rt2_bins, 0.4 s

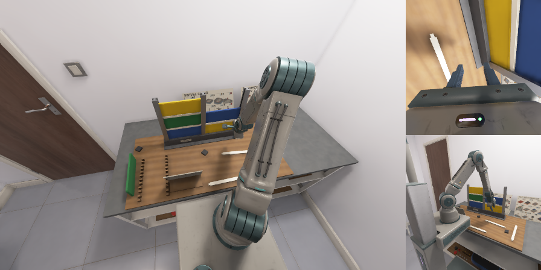R 541 -184 184, 46 -8 -88, 87 -15 47, 44. Base. Head -11 49. Camera 0 135 854, 64 -13 -76, -20 -98 0

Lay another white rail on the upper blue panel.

0 107 109 111 136 182 135 154 128 128 128 128 128
